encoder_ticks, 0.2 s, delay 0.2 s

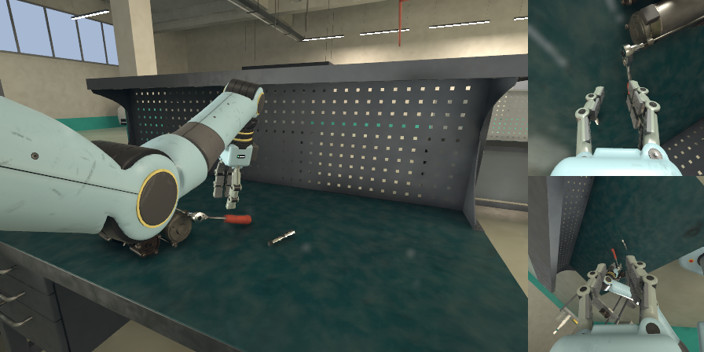R joints 115 -11 10 24 -97 -112, 689 -25 510, 31 40 -86, -67 -55 -49, 34. L joints 59 8 57 -10 -108 -46, 648 373 119, 5 24 -97, 58 78 23, 40. Torso joints 394. Head 26 16. Camera 160 41 338, 87 42 -27, 44 -90 0
3360,1925,2162,2319,945,773,34,2721,2139,2693,1937,821,1526,40,394,2342,2225

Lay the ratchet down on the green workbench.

3360,1925,2163,2318,945,774,34,2702,2213,2709,2136,854,1648,40,394,2342,2225
